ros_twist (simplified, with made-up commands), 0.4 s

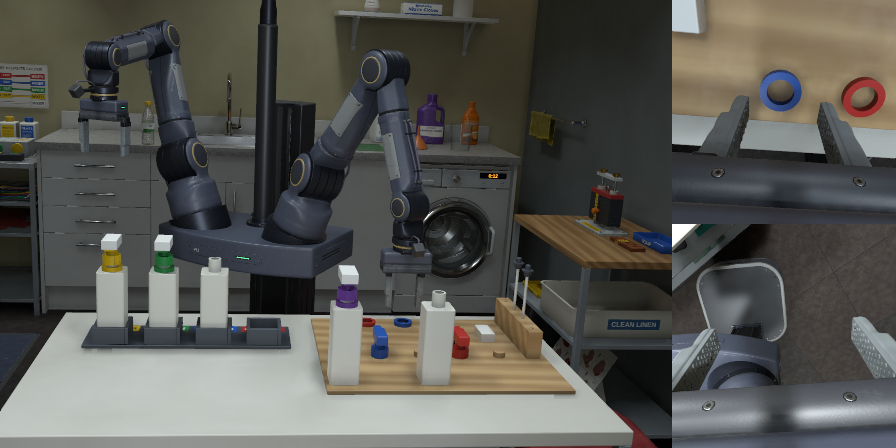R 307 -258 357, 0 0 -100, 0 -100 0, 110. L 185 488 65, 1 0 -100, 50 -87 1, 57. Base. Camera 1868 1034 635, -90 -38 -22, -40 91 5

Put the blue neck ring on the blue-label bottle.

right_twist: {linear: {x: 0.000, y: 0.000, z: 0.000}, angular: {x: 0.00, y: 0.00, z: 0.00}}
right_gripper: {position: 0.110}
left_twist: {linear: {x: -0.003, y: 0.002, z: -0.001}, angular: {x: 0.00, y: 0.00, z: 0.00}}
left_gripper: {position: 0.057}
cmd_vel: {linear: {x: 0.000, y: 0.000}, angular: {z: 0.000}}
